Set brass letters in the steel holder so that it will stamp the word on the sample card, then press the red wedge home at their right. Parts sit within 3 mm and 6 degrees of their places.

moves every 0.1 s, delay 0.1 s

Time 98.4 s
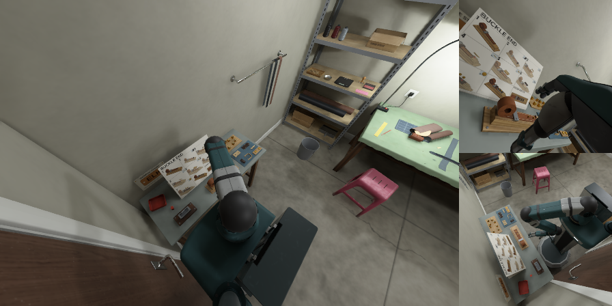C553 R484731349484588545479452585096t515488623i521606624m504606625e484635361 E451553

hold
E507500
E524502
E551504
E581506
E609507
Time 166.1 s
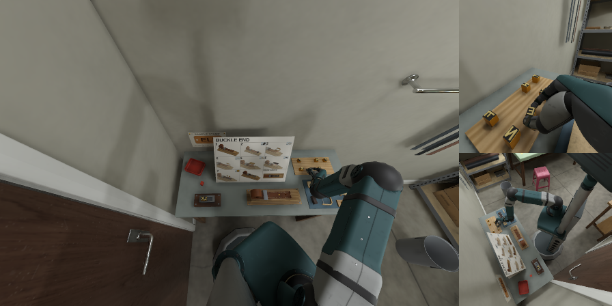C560 R626715345482576563596500527009t515529624i515563625m506544570e596591283 E555560

R500490500497498499500
R500485500
R500482500
R500484500
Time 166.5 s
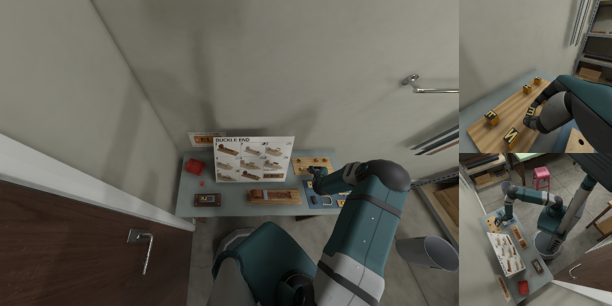C560 R627710345482579559596500530009t515529624i515563625m506544570e595586281 E555560

R500488500
R500493500
hold
hold
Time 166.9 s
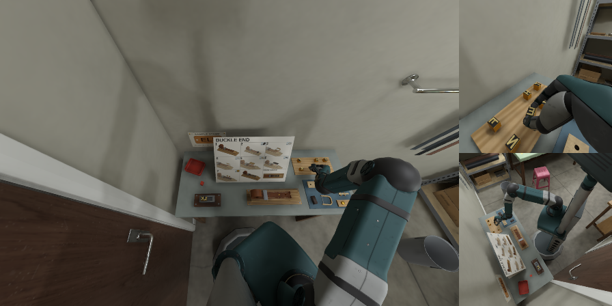C560 R627706345482579559596500530009t515529624i515563625m506544570e595583281 E555560

hold
R496495498t500506499i501494499m500500498
R490489495500499500500t500507498i501493498m500500497
R481482490500498500500m500500497
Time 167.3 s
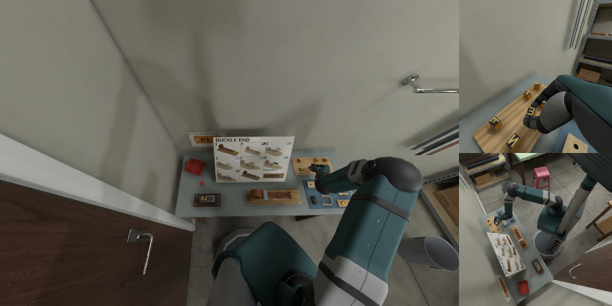C560 R625704344481579559595500530009t515530624i515563625m506544568e594580280 E555560

R473477486500497500500m500500497
R463471484501496501500t501507499
R455467483501495501500
R450467484501494501500
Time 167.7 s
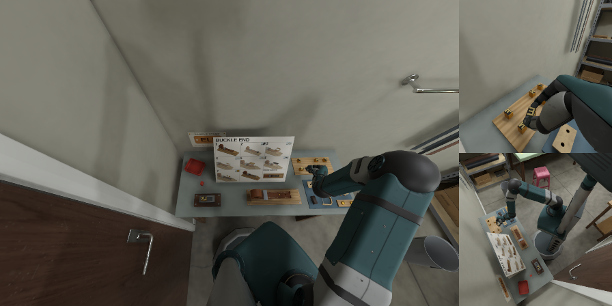C560 R611692337478578558594500535008t515530624i515562625m507544565e587567277 E555560

R446469487502493502500
R444472491502492503500
R442475493502491503500
R440479496502490503500
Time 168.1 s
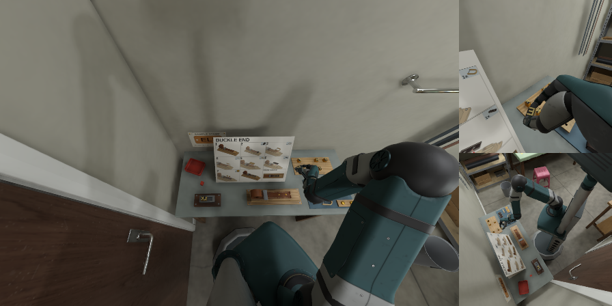C560 R588680332470576558589501545008t515530625i515562625m507544565e575555274 E555560

R439483499502489503500
R439487501502488503500
R438491502502488503500
R438495503501487503500
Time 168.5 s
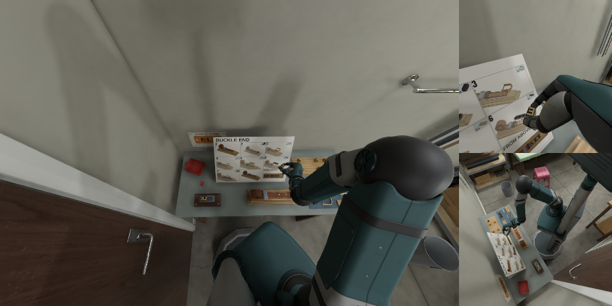C560 R567674332460573554582503557008t515530625i515562625m507544565e565550272 E555560

R438499503500486502500
R438503502500486501500
R439506501500485501500
R440509498500485500500
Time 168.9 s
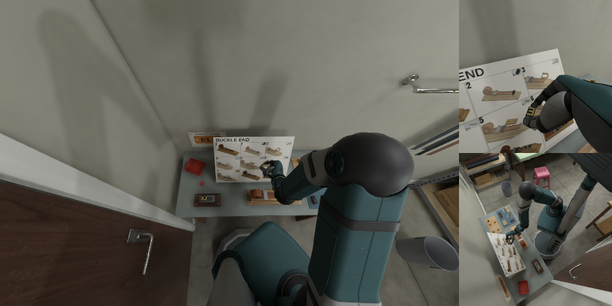C560 R539675332447573544567504574008t515530625i515562625m507544565e549551274 E555560

R440512495500485499500
R442514491500484498500
R443516488500484498500
R445518484500485498500
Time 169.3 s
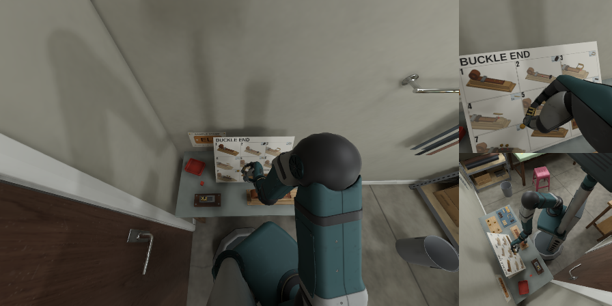C560 R515681328441574532550502587008t515530625i515562625m507544565e536555277 E555560

R447520480500485498500
R449521476500485498500
R452521472500485498500
R454520469500486499500
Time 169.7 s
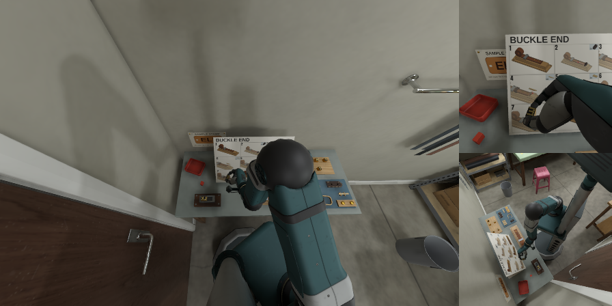C560 R495689318438576519530501595008t515530625i515562625m507544565e522563278 E555560

R458520467500486499500
R463518467500487499500
R469516470500489500500
R476512474500491500500
